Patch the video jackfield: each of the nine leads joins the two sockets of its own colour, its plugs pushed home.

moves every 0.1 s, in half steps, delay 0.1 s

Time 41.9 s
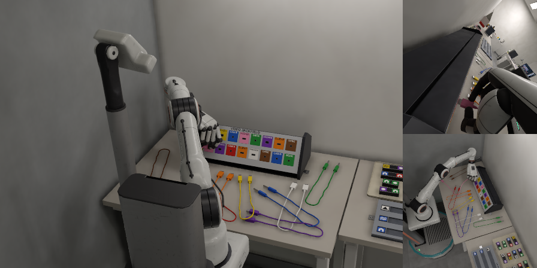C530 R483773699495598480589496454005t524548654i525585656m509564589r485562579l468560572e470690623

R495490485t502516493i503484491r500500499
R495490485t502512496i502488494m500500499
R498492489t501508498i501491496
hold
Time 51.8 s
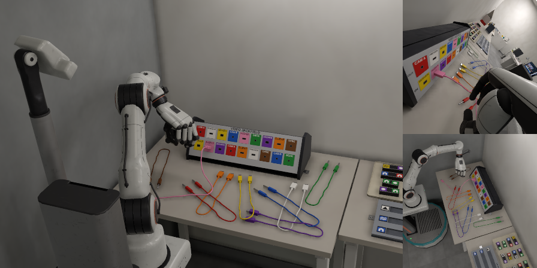C530 R457759682492599485591501458013t524542655i524592657m509562605r486557594l470555585e433665602

hold
hold
hold
hold
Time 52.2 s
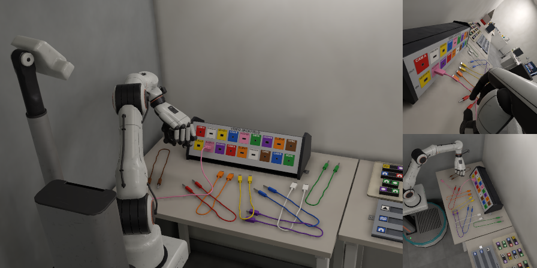C530 R457759682492599485591501458013t524542655i524592657m509562605r486557594l470555585e431665602

hold
hold
R512498489504498495500
R527498482510494491500
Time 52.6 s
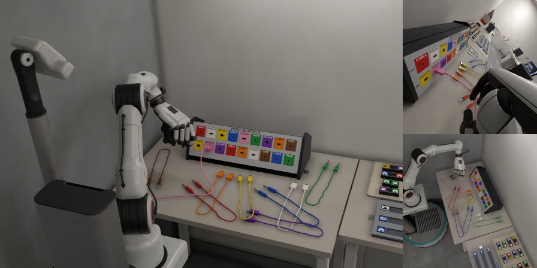C530 R457759682494599486591500458013t524542655i524592657m509562605r486557594l470555585e431664601

R550502467516488484500
R572506453522484478500
R586514443528480476500
R596520438530478475500
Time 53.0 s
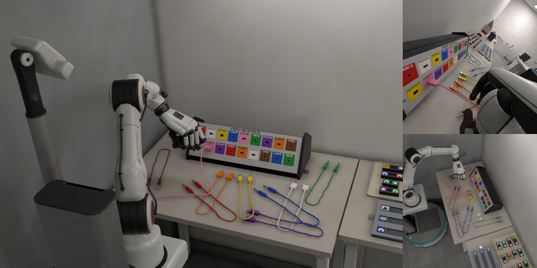C530 R470760676506600499594494467013t524542655i524592657m509562605r486557594l470555585e432656591

R601530436531478479500
R608538434529476485500
R610546435528476493500
R608552434528476499500
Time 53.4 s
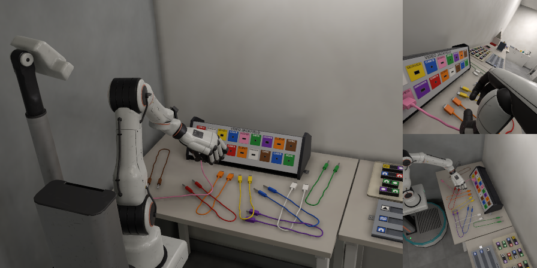C530 R493768664516596523598488482013t524542655i524592657m509562605r486557594l470555585e436647573

R597554441523478506500
R582550448519482511500
R558538461513490511500
R536526475507496509500
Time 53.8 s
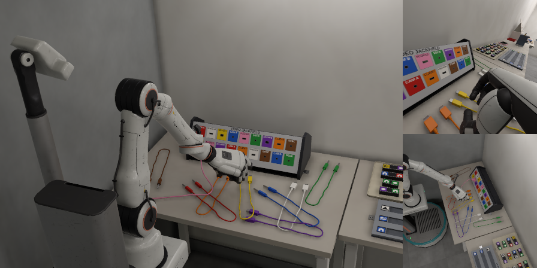C530 R513780653502591541600498498013t524542655i524592657m509562605r486557594l470555585e444646565

R519512488
R508504494502500501500
hold
hold
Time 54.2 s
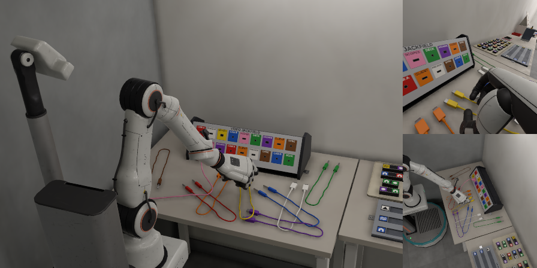C530 R516781652500590543600501499013t524542655i524592657m509562605r486557594l470555585e446646565

R498498499
hold
R501500504
R505508517499504497500
